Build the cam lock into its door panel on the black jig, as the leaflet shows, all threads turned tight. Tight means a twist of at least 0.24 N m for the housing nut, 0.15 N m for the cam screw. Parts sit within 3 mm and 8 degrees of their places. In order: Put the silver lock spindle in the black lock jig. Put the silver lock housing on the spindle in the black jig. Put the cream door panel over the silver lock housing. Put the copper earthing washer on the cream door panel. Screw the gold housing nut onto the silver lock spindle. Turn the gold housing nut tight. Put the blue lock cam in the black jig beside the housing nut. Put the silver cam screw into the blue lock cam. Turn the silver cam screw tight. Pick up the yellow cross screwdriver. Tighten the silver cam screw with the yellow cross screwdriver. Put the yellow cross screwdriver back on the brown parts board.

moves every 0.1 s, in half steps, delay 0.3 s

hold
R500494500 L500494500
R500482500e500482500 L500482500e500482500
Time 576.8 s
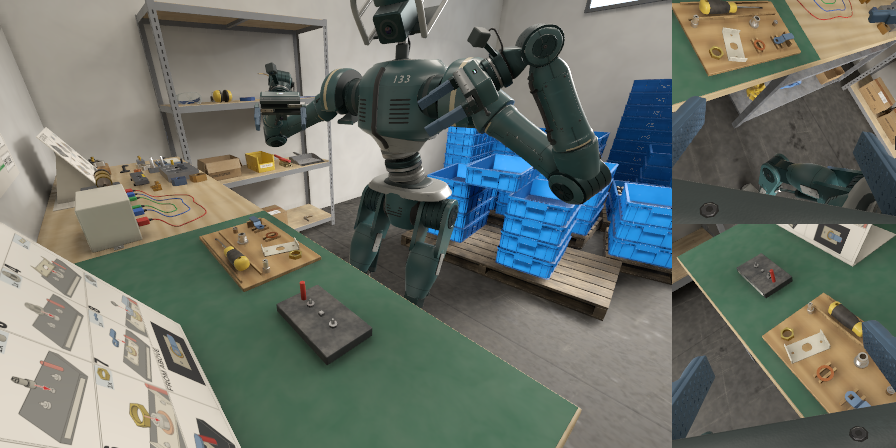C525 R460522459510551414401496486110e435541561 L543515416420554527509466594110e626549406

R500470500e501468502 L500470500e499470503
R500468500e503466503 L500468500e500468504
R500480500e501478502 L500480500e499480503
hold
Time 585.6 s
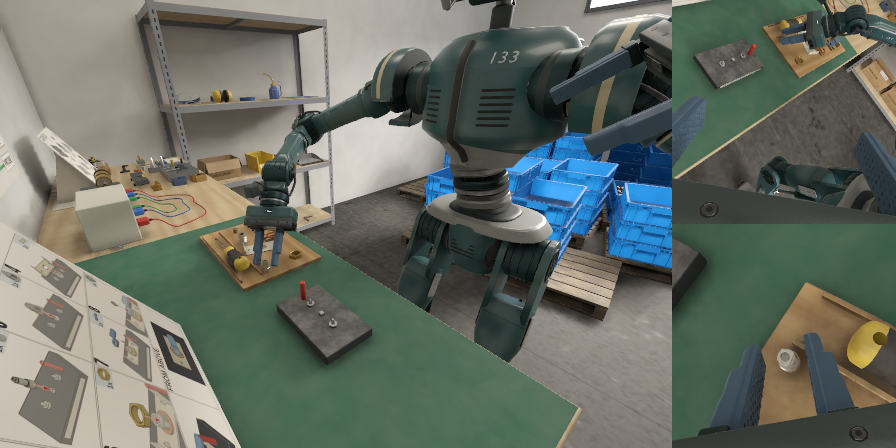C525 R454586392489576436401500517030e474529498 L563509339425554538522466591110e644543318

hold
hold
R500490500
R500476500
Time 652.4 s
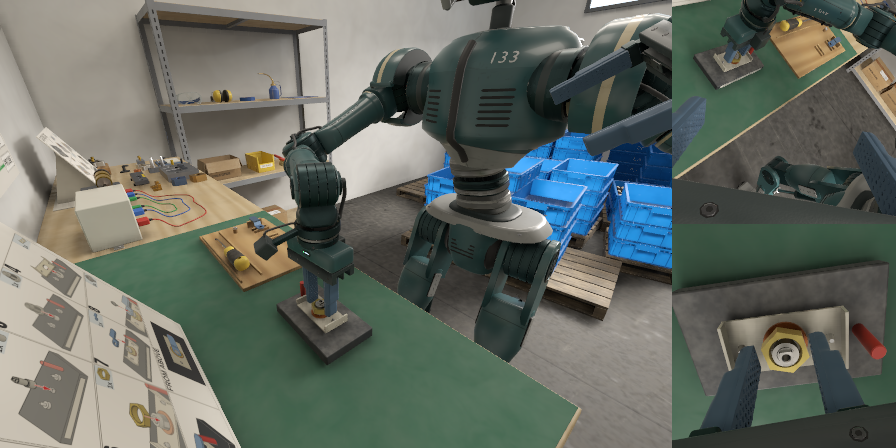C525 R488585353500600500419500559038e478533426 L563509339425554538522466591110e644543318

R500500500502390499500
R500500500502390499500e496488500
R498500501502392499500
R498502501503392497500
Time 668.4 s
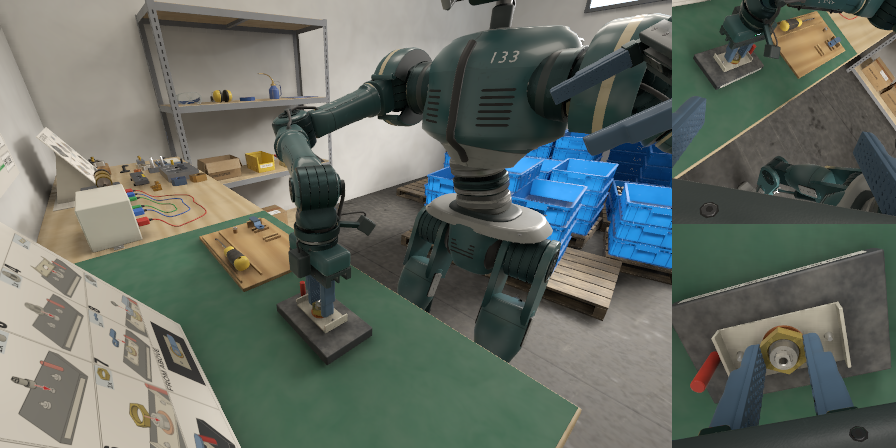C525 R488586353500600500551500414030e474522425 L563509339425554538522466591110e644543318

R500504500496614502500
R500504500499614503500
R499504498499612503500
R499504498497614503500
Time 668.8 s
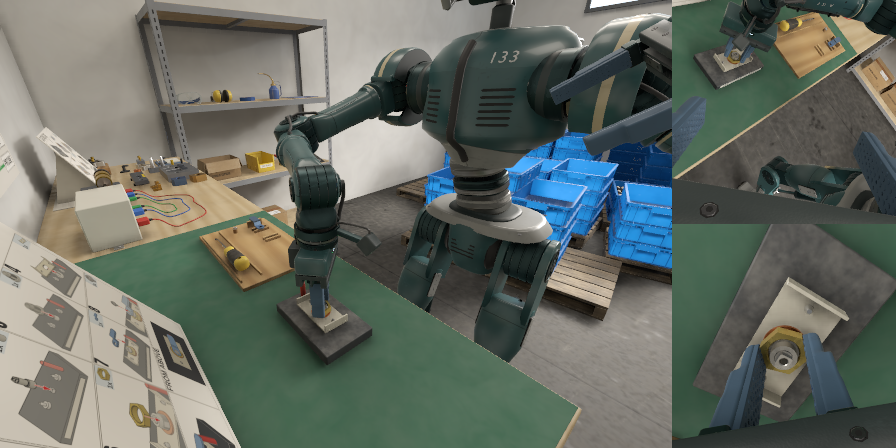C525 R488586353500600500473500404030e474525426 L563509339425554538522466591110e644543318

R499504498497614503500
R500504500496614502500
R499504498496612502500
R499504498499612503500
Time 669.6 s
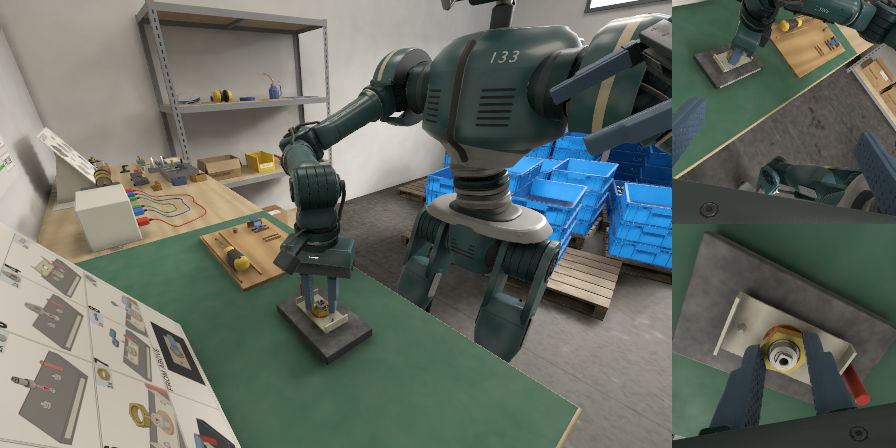C525 R488586353500600500405500533030e477531426 L563509339425554538522466591110e644543318

R500504500498588501500e513524501
R500504500498562501500
R500504500500532500500
R500504500500512500500
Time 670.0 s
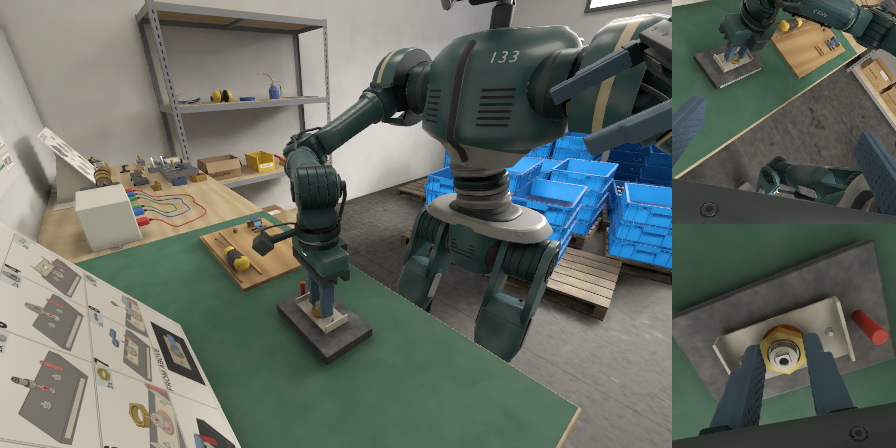C525 R488586353500600500457500590030e478535427 L563509339425554538522466591110e644543318

hold
hold
R500500500
R500498500502498499500
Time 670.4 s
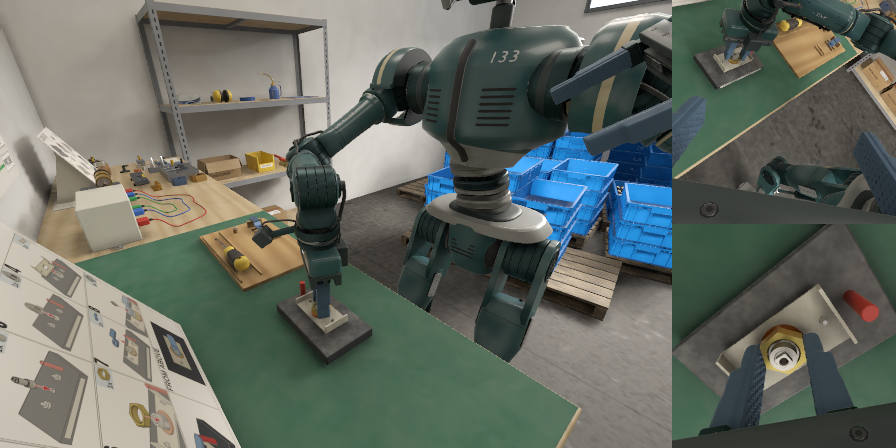C525 R487586353500600499477501597030e480538427 L563509339425554538522466591110e644543318

R500498500502484499500
R499498498500470500500
R499498498500468500500
R500498500500474500510
R500498500500484500508
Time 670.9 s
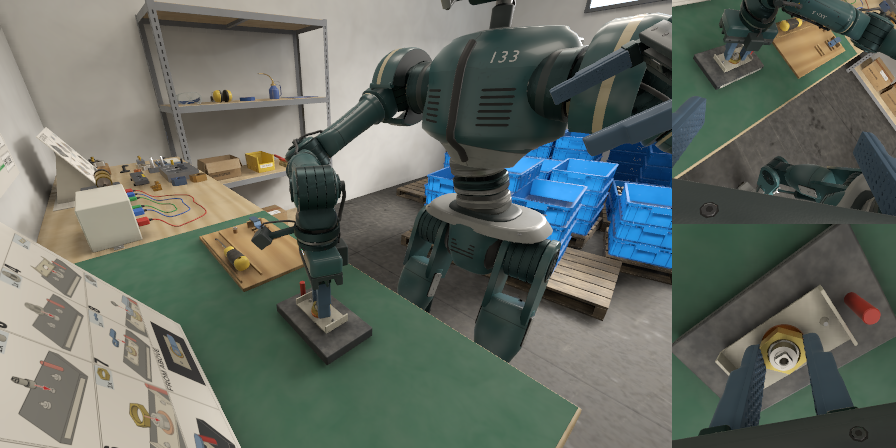C525 R487586353501600500469500595030e480537427 L563509339425554538522466591110e644543318

hold
hold
R500502500500496500500
R500502500500468500500
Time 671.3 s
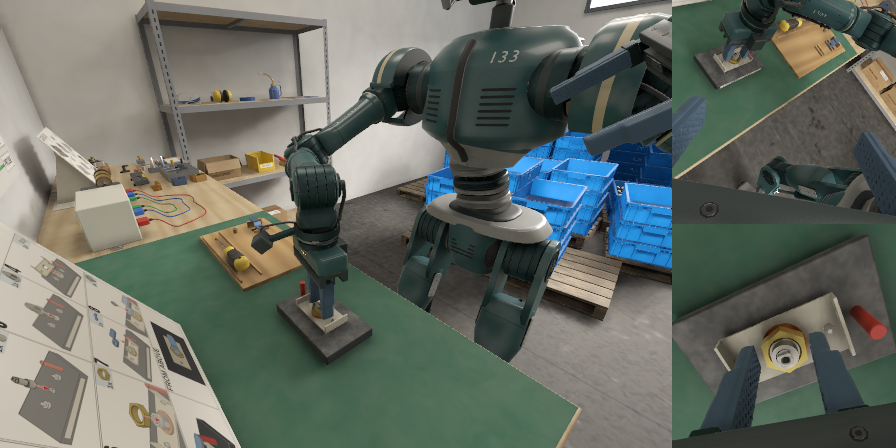C525 R487586353500600500454500589038e479536427 L563509339425554538522466591110e644543318

R500500500500438500500
R500500500502414499500
R500500500502402499500
R500500500502396499500
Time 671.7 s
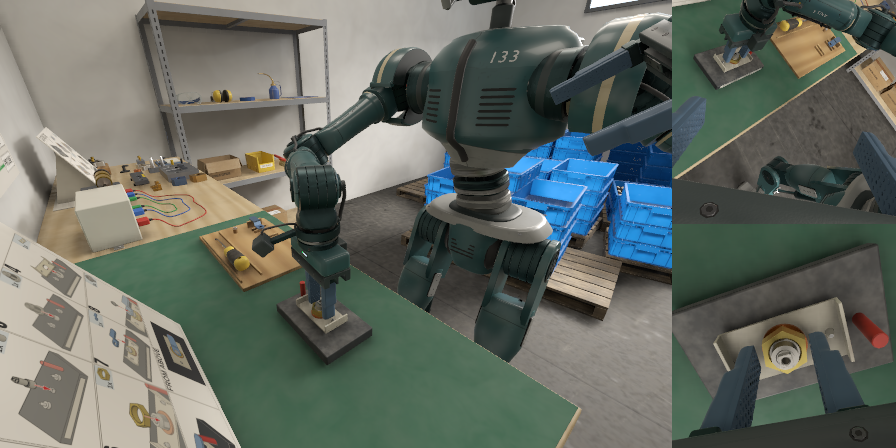C525 R487586353500600500436500576038e478535427 L563509339425554538522466591110e644543318

R500500500502394499500
R500500500504396498500
R500500500503396497500e496490500
R500500500501394497500
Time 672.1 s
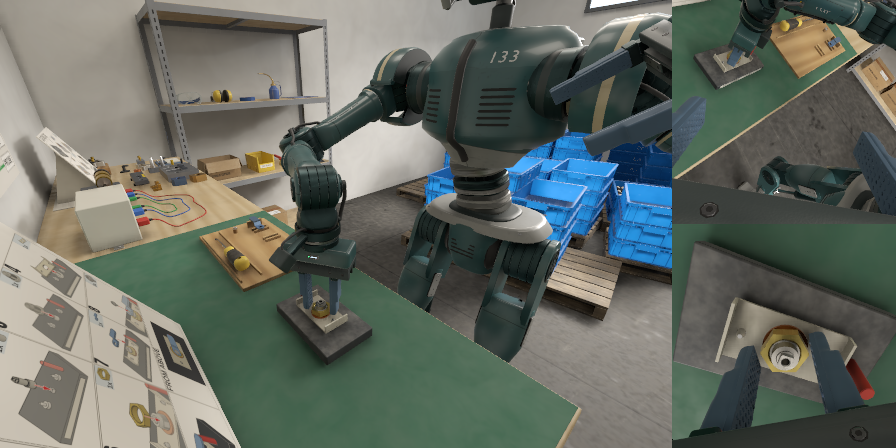C525 R488586353500600500403500522038e477532426 L563509339425554538522466591110e644543318

R498502501501396497500
R500500500502396499500
R498500501502396499500
R501500502502394499500
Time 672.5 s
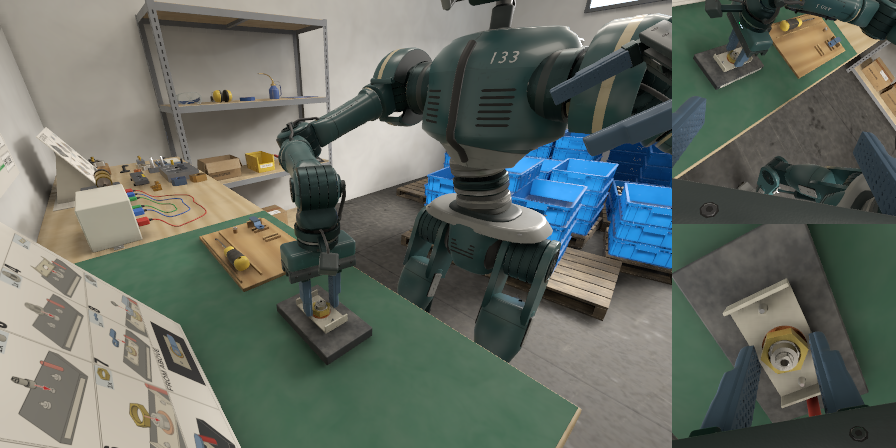C525 R488586353500600500414500449038e475529426 L563509339425554538522466591110e644543318

R498500501502394499500
R500500500503396497500
R500500500504400498500
R500500500502418499500
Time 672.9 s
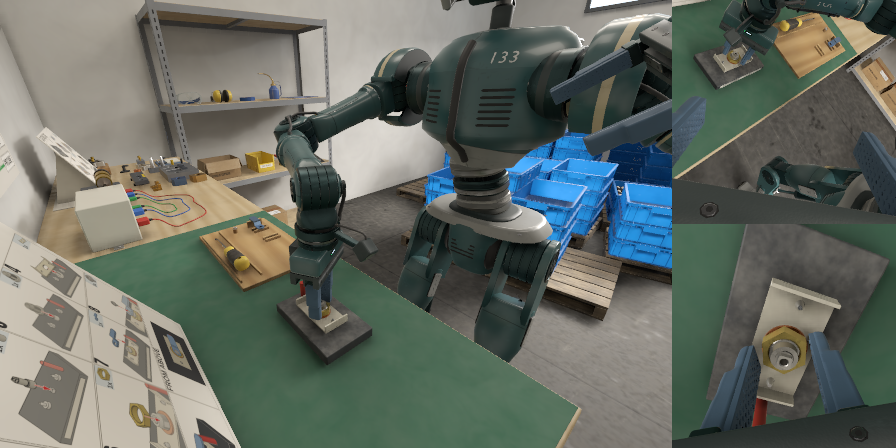C525 R488586353500600500474500403038e474525426 L563509339425554538522466591110e644543318

R500500500502442499500
R500500500500470500500e501504502
hold
hold
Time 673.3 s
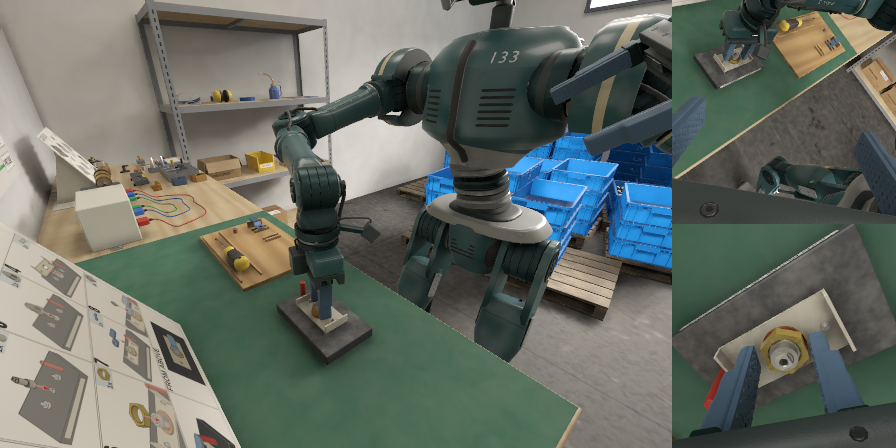C525 R487586353500600500541500409038e474522425 L563509339425554538522466591110e644543318

R500500500500500500463
hold
hold
hold
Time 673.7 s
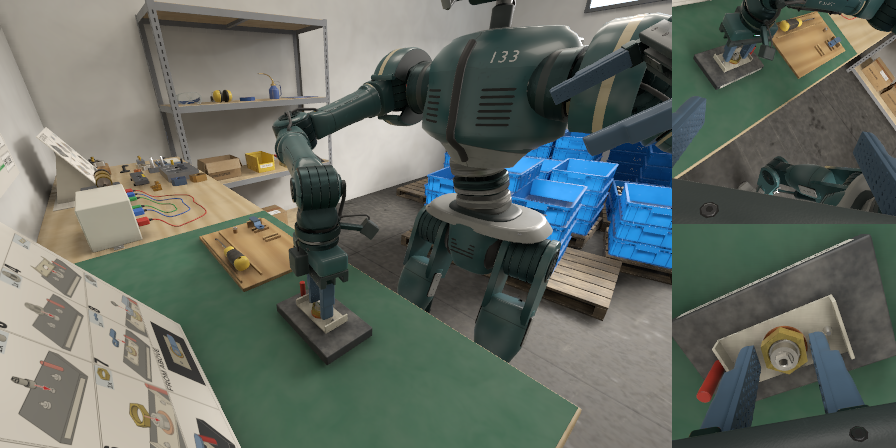C525 R488586353500600500546500411037e474523425 L563509339425554538522466591110e644543318

R500502500
R500508500
R500512500500506500500
R500514500500532500500
R500514500500564500500
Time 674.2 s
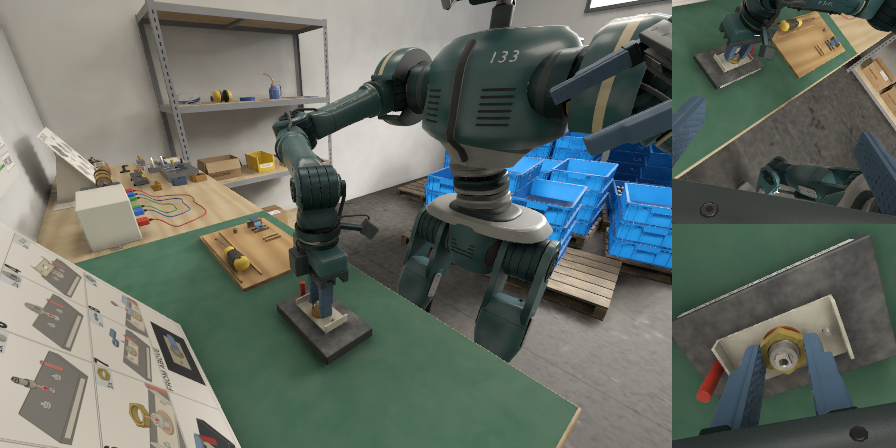C525 R488586353500600500546500411030e474523425 L563509339425554538522466591110e644543318

R500514500498588501500
R500514500498600501500
R500514500498604501500
R500514500498606501500
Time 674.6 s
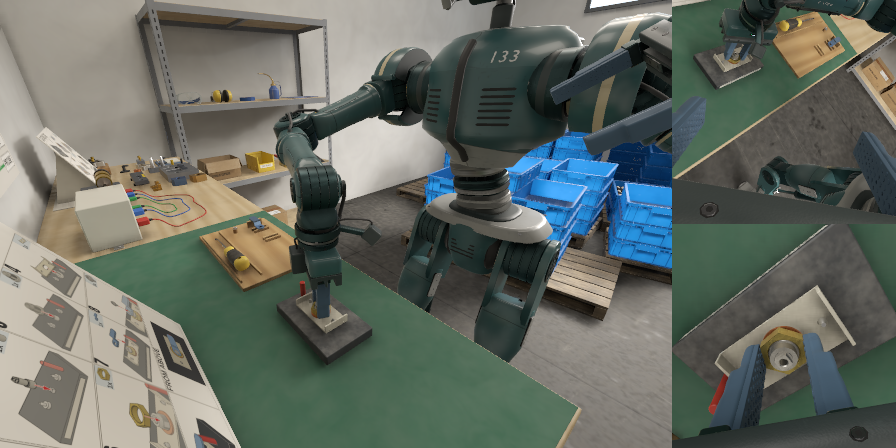C525 R488586353500600500517500401030e474524425 L563509339425554538522466592110e644543318

R500514500498606501500
R500514500498606501500
R500514500498606501500
R500512500498606501500
